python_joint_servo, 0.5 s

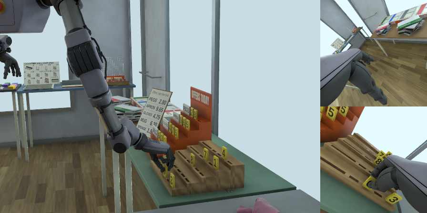R joints -45 28 67 -74 -35 152, 89 -571 62, 13 -24 -96, 46 -85 28, 5, tips 15 37 126, 21 58 125, 5 57 126, -11 40 66, -27 38 59. L joints 24 24 90 24 -77 0, 593 425 346, 0 0 -100, -100 0 0, 96, tips 15 12 123, 26 -105 124, 5 -106 125, -16 -106 122, -40 -102 103. Torso joints 715. Base. Camera -1168 -868 547, 95 24 -19, 24 -97 -2
right.servo_j([-0.790, 0.487, 1.176, -1.287, -0.609, 2.645])
right.gripper.move(0.005)
right.move_thumb(0.015, 0.037, 0.126)
right.move_index(0.021, 0.058, 0.125)
right.move_middle(0.005, 0.057, 0.126)
right.move_ring(-0.011, 0.040, 0.066)
right.move_little(-0.027, 0.038, 0.059)
left.servo_j([0.414, 0.423, 1.568, 0.423, -1.336, -0.001])
left.gripper.move(0.096)
left.move_thumb(0.015, 0.012, 0.123)
left.move_index(0.026, -0.105, 0.124)
left.move_middle(0.005, -0.106, 0.125)
left.move_ring(-0.016, -0.106, 0.122)
left.move_little(-0.040, -0.102, 0.103)
torso.move(0.715)
base.move(0.000, 0.000, 0.000)

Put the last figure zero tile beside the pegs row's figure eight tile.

right.servo_j([-0.866, 0.531, 1.329, -1.134, -0.660, 2.522])
right.gripper.move(0.000)
right.move_thumb(0.021, 0.082, 0.099)
right.move_index(0.019, 0.036, 0.115)
right.move_middle(0.005, 0.034, 0.113)
right.move_ring(-0.011, 0.040, 0.062)
right.move_little(-0.027, 0.038, 0.056)
